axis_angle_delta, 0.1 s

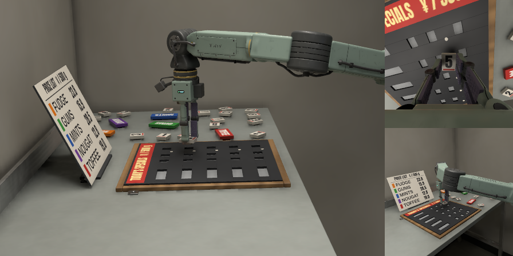R 818 -66 68, 0 0 -100, -34 -94 0, 31. Base. Camera 860 1618 485, -3 -97 -23, -100 4 -4

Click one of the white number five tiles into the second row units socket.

position: 0.3 2.0 -1.0; rotation: 0.00 0.00 1.00 12.5; gripper: 2.3
